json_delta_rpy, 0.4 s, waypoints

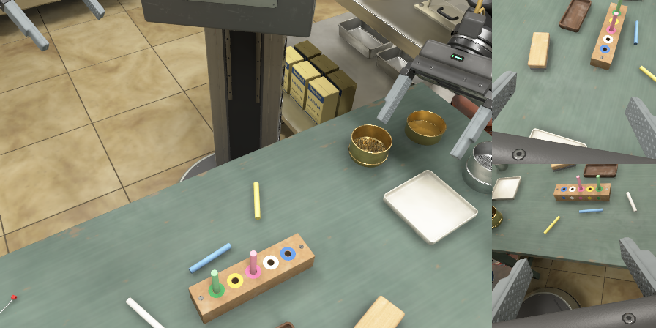R 410 -165 313, 36 68 -64, 87 -50 -5, 89. L 445 356 220, 64 -39 -66, -63 -76 -17, 110. Camera 942 200 674, -65 -13 -75, -18 98 -1

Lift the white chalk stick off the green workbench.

{"right": {"position": {"x": 105.3, "y": 50.7, "z": -87.3}, "rotation": {"roll": -7.8, "pitch": 3.4, "yaw": 0.6}, "grip": 0.31}, "left": {"position": {"x": 0.4, "y": 0.0, "z": -0.2}}}
